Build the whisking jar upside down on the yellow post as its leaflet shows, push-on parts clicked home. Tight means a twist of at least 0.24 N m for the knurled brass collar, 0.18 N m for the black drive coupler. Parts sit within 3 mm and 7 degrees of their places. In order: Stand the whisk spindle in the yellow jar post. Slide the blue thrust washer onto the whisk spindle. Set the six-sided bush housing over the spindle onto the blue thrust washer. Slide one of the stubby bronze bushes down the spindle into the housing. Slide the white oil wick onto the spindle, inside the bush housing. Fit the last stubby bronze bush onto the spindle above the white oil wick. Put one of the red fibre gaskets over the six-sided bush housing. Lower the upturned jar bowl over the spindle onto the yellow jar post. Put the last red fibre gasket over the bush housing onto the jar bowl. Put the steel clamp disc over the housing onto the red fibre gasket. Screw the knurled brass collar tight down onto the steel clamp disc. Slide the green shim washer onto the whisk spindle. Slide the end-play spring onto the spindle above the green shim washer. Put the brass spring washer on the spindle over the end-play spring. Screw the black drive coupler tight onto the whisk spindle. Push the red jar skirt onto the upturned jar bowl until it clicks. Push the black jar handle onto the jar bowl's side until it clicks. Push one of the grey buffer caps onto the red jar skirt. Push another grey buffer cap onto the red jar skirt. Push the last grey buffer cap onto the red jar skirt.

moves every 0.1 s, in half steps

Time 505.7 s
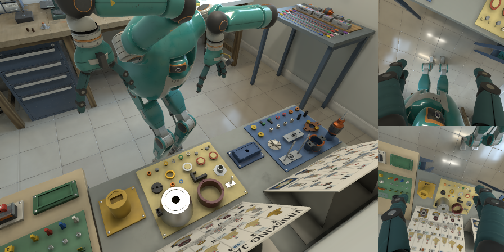C546 R446592367501600500569500572126t500425646i512574647m488574647e495553421 L524630439500600500431500428126t500575645i512426647m488426647e581583488

hold
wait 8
Rt500501500i500499500m500499500 L502500504
Rt500509500i500491500m500491500 L511494522
Rt500512500i500488500m500488500 L521488543
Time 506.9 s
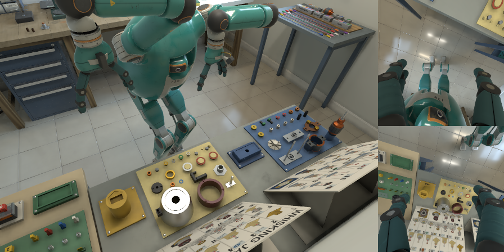C546 R446592366501600500569500572121t500430646i512568647m488568647e495553421 L526629442500600500431500428126t500575645i512426647m488426647e582583489

Rt500511500i500489500m500489500 L536482569
Rt500508499i500490499m500490499 L544478589
Rt500507500i500489500m500489500 L551474599
Rt500506500i500489500m500489500 L551472603
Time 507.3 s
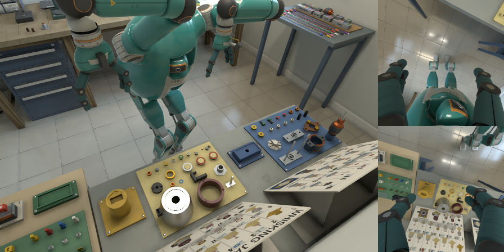C546 R446592367501600500569500572096t500442646i512554647m488554647e495553420 L536624461500600499431499428126t500575645i512426647m488426647e592582505

Rt500506500i500488500m500488500 L551472603
Rt500507499i500489496m500489496 L551474603e531488617
Rt500508500i500489492m500489492 L553474603
Rt500508500i500487485m500487485 L551472603
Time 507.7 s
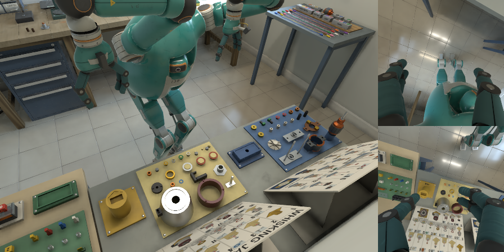C546 R446592367501600500569500572072t500450646i512539641m488539641e495552421 L547618483500600499431499428126t500575645i512426647m488426647e599580530

Rt500509497i500488487m500488487 L551472603
Rt500509494i500489492m500489492 L551472603
Rt500509490i500490497m500490497 L551472603
Rt500512486i500489499m500489499 L551472603
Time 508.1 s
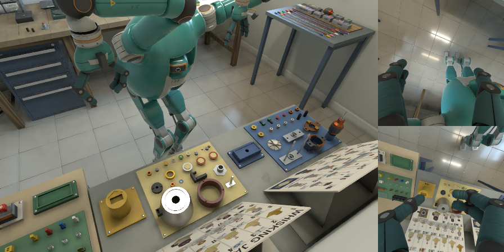C546 R446592367501600500569500572050t500460640i512527631m488527631e495552420 L557613502500600499431499428126t500575645i512426647m488426647e597580561

Rt500511490i500494500m500494500 L549474599
Rt500508494i500495500m500495500 L546476591
Rt500506498i500497500m500497500 L536480571
Rt500505500 L523486549502500500500
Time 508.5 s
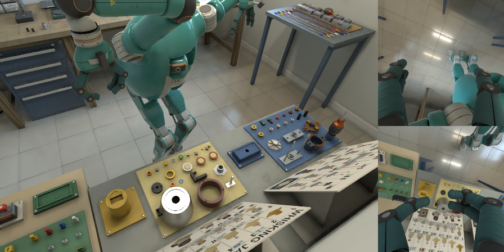C546 R446592367501600500569500572029t500473629i512519631m488519631e495552421 L567608523500600499431499428126t500575645i512426647m488426647e581578590

Rt500506500 L513494524
L506498508
Rt500507497i500496498m500496498
Rt500501500i500499500m500499500
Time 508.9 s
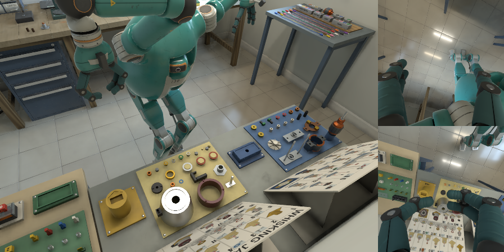C546 R446592367501600500569500572020t500479628i512517630m488517630e495552421 L568607525500600500431500428126t500575645i512426647m488426647e577578593

Rt500504498i500496498m500496498 B501500499
Rt500500501i500500501m500500501 B507496491
Rt500501501i500502501m500502501 B517488475
B529479457
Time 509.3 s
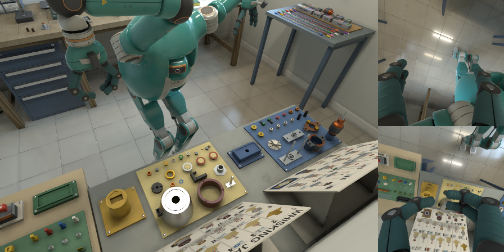C546 R442591365501600499571500570019t500480629i512516630m488516630e493552416 L569607519500600499429499430126t500575645i512426647m488426647e581578586

B538472444
B543468437
B545466434
B543468437
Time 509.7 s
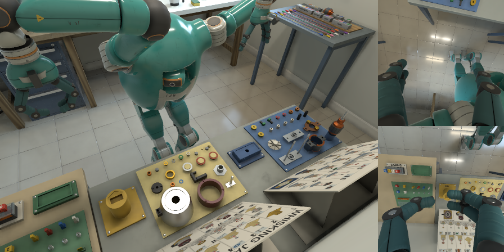C546 R415592347501600499584500554021t500480629i512518631m488518631e478552391 L571607472500600500416500446126t500575645i512426647m488426647e595578543

B536473446
B527481460
B515489477
hold
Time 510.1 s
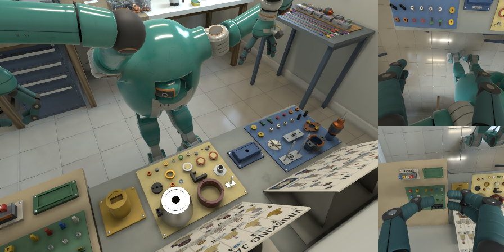C546 R400593340501600500589499545021t500480629i512518631m488518631e465552376 L569607448500600500411500455126t500575645i512426647m488426647e601578511

hold
hold
hold
hold
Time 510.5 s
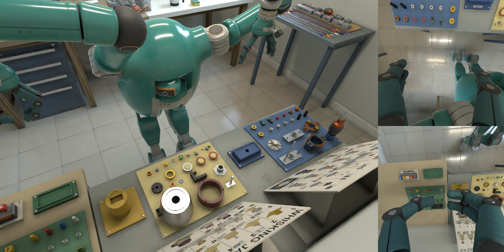C546 R401592342501600499589500545021t500480629i512518631m488518631e465552376 L569607450500600500411500455126t500575645i512426647m488426647e600578512

hold
hold
hold
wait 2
R498500500
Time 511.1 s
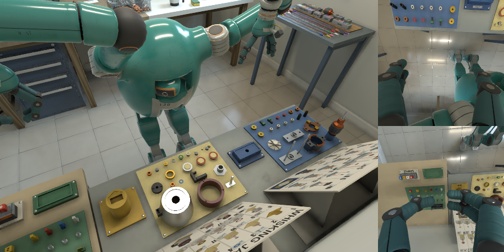C546 R401592341501600499589500545021t500480629i512518631m488518631e465552376 L569607450500600500411500455126t500575645i512426647m488426647e600578511

R496500502
R490502504500502502500
R484502504502502504500e498514486
R478502507504502506500e495520478
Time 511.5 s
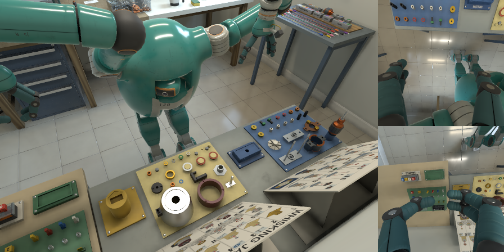C546 R399592342499600500589501545021t500480629i512518631m488518631e465553375 L569607450500600500411500455126t500575645i512426647m488426647e600578511

R474502509504502508500e493522476
R468502513502502508500e493522476
R464502515504504510500e491528472
R460500517506504512500e487532468
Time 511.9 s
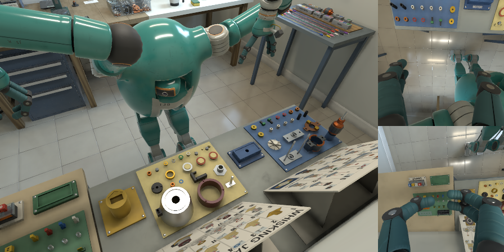C546 R391593345492600504590506542021t500480629i512518631m488518631e463558369 L569607450500600500411500455126t500575645i512426647m488426647e600578511

R457498521506504514500e485538464
R455494523506504516500e483540464
R455492527508504518500e481546462
R455488531511504520500e479554461
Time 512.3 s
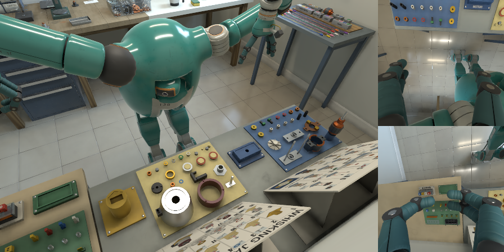C546 R381591351480598510590515541021t500480629i512518631m488518631e459567362 L569607450500600500411500455126t500575645i512426647m488426647e600578511

R457482533511504522500e475552463
R459478535513504526500e471556463
R463472537515504528500e467564463
R467466539519502530500e461566463
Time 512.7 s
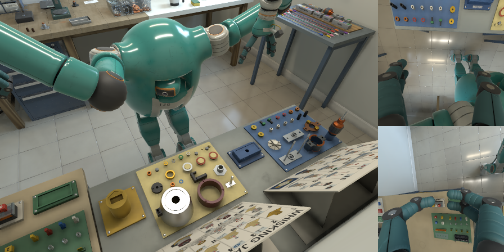C546 R372586359462591520587528540021t500480629i512518631m488518631e453579354 L569608450500600500411500455126t500575645i512426647m488426647e600578512

R475460539521502529500e457570467
R483454536523502531500e453570471
R493454534525502533500e451574475
R505450530529500535500e445578479
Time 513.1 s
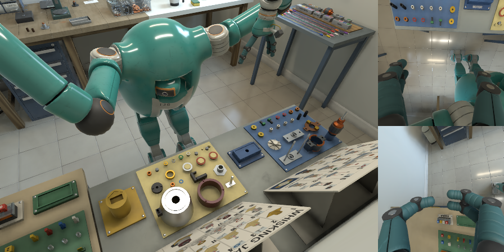C546 R369576367445577533581539544021t500480629i512518631m488518631e443594348 L569607450500600500411500455126t500575645i512426647m488426647e600578512

R515448524533500537500e440580484
R526446515535500539500e436578490
R538450509539502539500e432574496
R548456503541504539500e428572502
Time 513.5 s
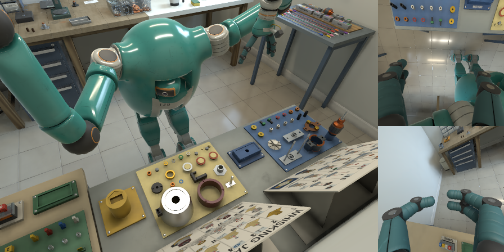C546 R374564371427547550568547556021t500480629i512518631m488518631e430611345 L569607450500600500411500455126t500575645i512426647m488426647e600578512

R554464501541508541500e422570508
R560470502539514543500e416564514
R564480506535520547500e411556522
R568486510531524551500e405548529
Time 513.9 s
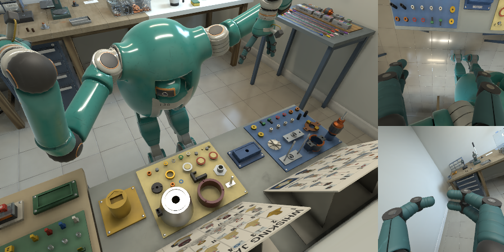C546 R387556372424505565558549564021t500480629i512518631m488518631e412624348 L569607450500600500411500455126t500575645i512426647m488426647e600578511

R574494510527526553500e405538535
R586506506526526559500e407530539
R612518503516526574500e415518538
R642532510492516588500
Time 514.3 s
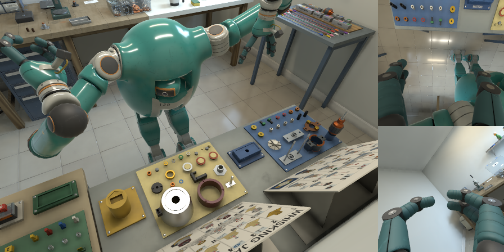C546 R411557373450457576540566564021t500480629i512518631m488518631e393631356 L569607450500600500411500455126t500575645i512426647m488426647e600578511

R657536528463500595500e506488494
R653534544444488592500e545478475
R645532552436484588500e565470466
R638536558434484586500e573462466
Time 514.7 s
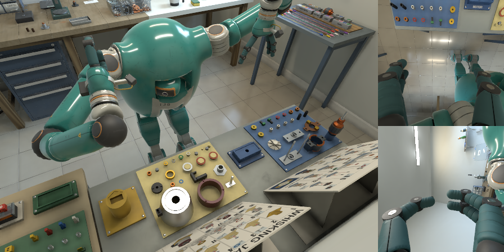C546 R444565382471463588480593532021t500480629i512518631m488518631e399628353 L569607450500600500411500455126t500575645i512426647m488426647e600578511

R632542560434488584500e573454468
R628546563434494584500e573446472
R624554561432502584500e571444478
R614558557432506580500e568440484
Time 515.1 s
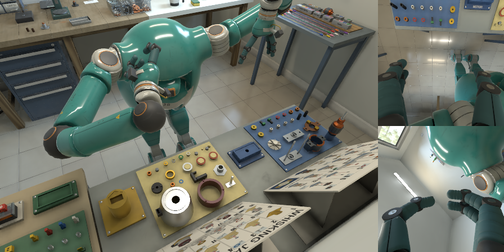C546 R471577395482493598427568491021t500480629i512518631m488518631e415618347 L569607450500600500411500455126t500575645i512426647m488426647e600578511

R605564551432512578500e564436488
R597568543434518574500e562434492
R591570534434524570500e560432498
R585570524434528564500e554430503
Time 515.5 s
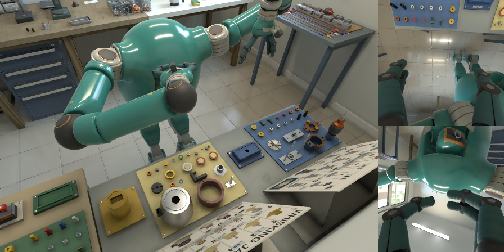C546 R489592402488526596404519482021t500480629i512518631m488518631e428605345 L569607450500600500411500455126t500575645i512426647m488426647e600578511

R574570514436532558500e548430507
R568570502437536552500e546432511
R560562490439538544500e538438513
R553556481441540538500
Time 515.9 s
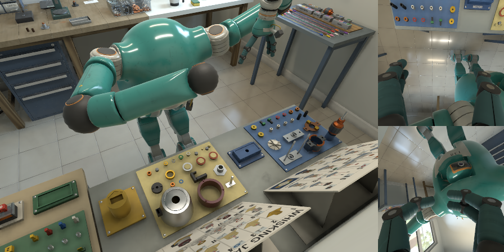C546 R504607402492562578403477508021t500480629i512518631m488518631e438591347 L569607450500600500411500455126t500575645i512426647m488426647e600578511

R547550473443542534500
R543542467447542527500
R539536463451540521500
R535530459452538515500
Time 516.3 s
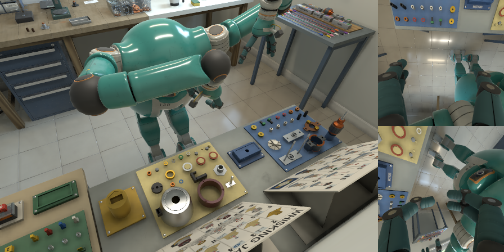C546 R515618393496588547420468552021t500480629i512518631m488518631e445580351 L569607450500600500411500455126t500575645i512426647m488426647e600578511

R529522455456536511500
R525514457460534509500e513454522
R523508457464530505500
R519504461466526503500
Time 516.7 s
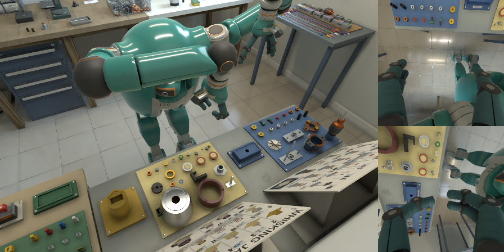C546 R520622383498598522438482576021t500480629i512518631m488518631e448571355 L569607450500600500411500455126t500575645i512426647m488426647e600578511

R517504464470524503500
R515500468476522501500
R511496474480518499500
R507496480484514498500e502480512
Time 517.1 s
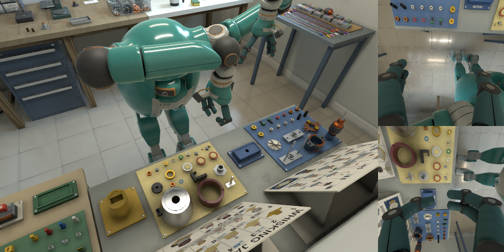C546 R523621376500600505450496587021t500480629i512518631m488518631e450566358 L569607450500600500411500455126t500575645i512426647m488426647e600578511

R506496484488510498500e502480512
R504500490492506500500
R502500496496502500500
hold
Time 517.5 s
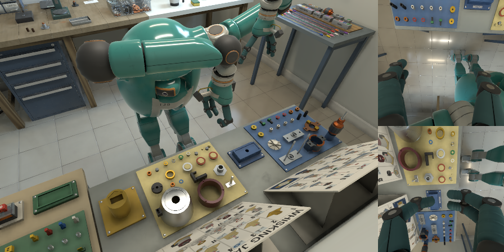C546 R524621374500600500454500589021t500480629i512518631m488518631e451564360 L569607450500600500411500455126t500575645i512426647m488426647e600578511

hold
hold
R509516480t500502499i500499499m500499499
R521534459t500504499i500497499m500497499
R534554439t500501500i500499500m500499500
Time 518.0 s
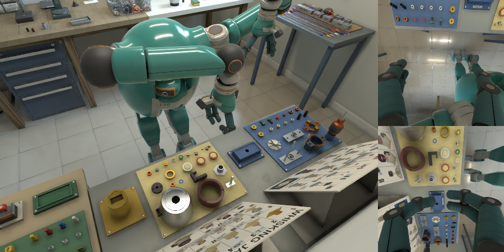C546 R525625370500600500454500589018t500482629i512517630m488517630e452566359 L569607450500600500411500455126t500575645i512426647m488426647e600578511

R542564425t500502499i500498499m500498499
R544568419t500499501i500500501m500500501
R542570421
R536576433
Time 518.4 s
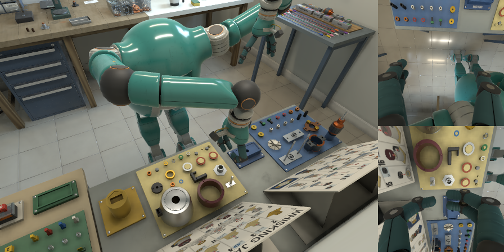C546 R534639353500600501454499589017t500483629i512517631m488517631e461577357 L569607450500600500411500455126t500575645i512426647m488426647e600578511

R529580447
R519572467
R508558486
R502532496
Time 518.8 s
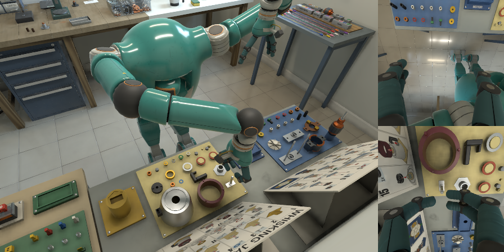C546 R538655345499600500454500589017t500482630i512517631m488517631e466587357 L569607450500600500411500455126t500575645i512426647m488426647e600578511

R500510500
hold
hold
hold
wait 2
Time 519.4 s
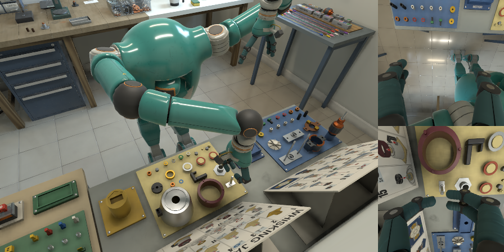C546 R538655345500600500454500589017t500482630i512517631m488517631e466588357 L569607450500600500411500455126t500575645i512426647m488426647e600578511

R508518506
R516540512
R514556512502498500500
R508558504
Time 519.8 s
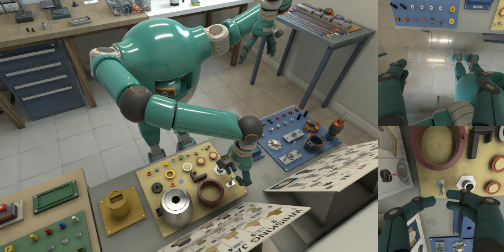C546 R541664347500600501453499588017t500482630i512517631m488517631e468592358 L569607450500600500411500455126t500575645i512426647m488426647e600578511

R502556502
R500548502
R500528500
hold
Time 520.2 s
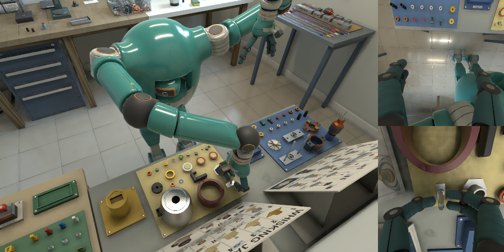C546 R541672347500600501453499588017t500482630i512517631m488517631e470598358 L569607450500600500411500455126t500575645i512426647m488426647e600578511

hold
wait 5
R498500498t500504500i500495500m500495500
Rt500505500
Rt500505500i500494500m500494500
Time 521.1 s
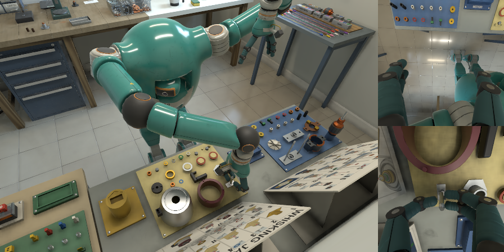C546 R541672347500600500453500588010t500486630i512513631m488513631e469598357 L569607450500600500411500455126t500575645i512426647m488426647e600578511

Rt500504500i500494500m500494500
Rt500503500i500494500m500494500
Rt500503500i500494500m500494500
Ri500499499
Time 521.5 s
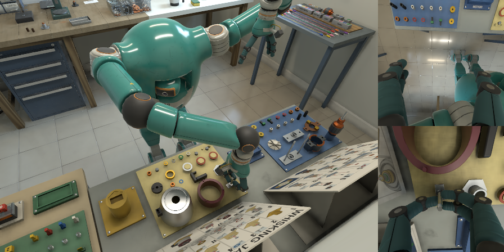C546 R541672347500600500453500588001t500489630i512508632m488506631e469598357 L569607450500600500411500455126t500575645i512426647m488426647e600578511

Rt500501498i500499498m500499498
Rt500502497i500497497m500499498
hold
Rt500503499i500496499m500499500
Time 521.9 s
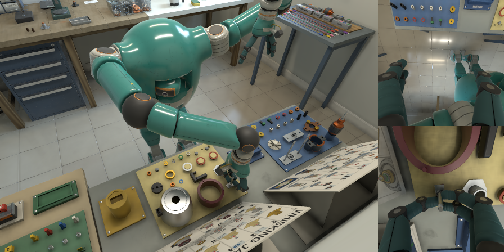C546 R541672347500600500453500588001t500489629i512508631m488505629e469598357 L569607450500600500411500455126t500575645i512426647m488426647e600578511

Rm500499500
hold
R500496500t500504498i500495498m500499499
R500476500t500506496i500493496m500497498
